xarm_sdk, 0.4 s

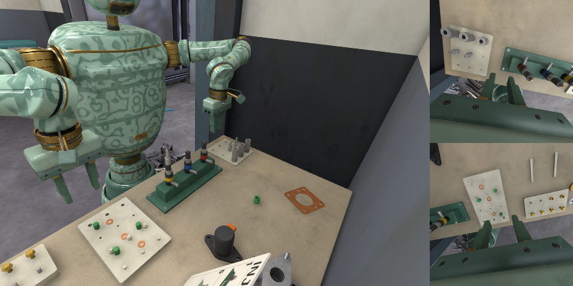R 429 -320 207, 0 0 -100, 1 -100 0, 45. L 413 163 174, 0 0 -100, 0 -100 0, 26. Base. Camera 843 -406 543, -52 68 -52, 77 63 6
right.set_servo_cartesian([428.6, -319.6, 206.9, -179.9, 0.1, 0.3])
right.set_gripper_position(348)
left.set_servo_cartesian([412.6, 162.5, 174.0, 179.7, 0.1, 0.2])
left.set_gripper_position(204)
base.move(0.0, 0.0, 0.0)

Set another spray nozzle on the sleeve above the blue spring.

right.set_servo_cartesian([428.5, -319.7, 206.9, -180.1, 0.2, 0.3])
left.set_servo_cartesian([410.2, 248.0, 115.8, 180.0, 0.2, 0.3])
base.move(0.1, 0.1, 0.0)
